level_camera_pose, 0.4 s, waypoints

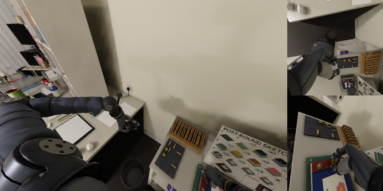R 367 746 119, 0 100 0, -29 1 96, 13, tips 15 33 124, 24 61 125, 6 60 125, -10 43 56, -22 42 51. L -43 505 324, 87 49 -10, 48 -87 -6, 17, tips 15 -31 125, 24 -62 126, 6 -63 125, -10 -40 66, -21 -39 60. Base. Camera 809, 0 64 77, 100 0 0
R592687280500600500471501596013t500500500i500500500m500500500r500500500l500500500 L489626331587549490548413494017t500500500i500500500m500500500r500500500l500500500 B500500500

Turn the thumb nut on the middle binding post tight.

R592686280501600500524500597000t503517495i498491497m500493497 L489626331587549490548413494016t501499499
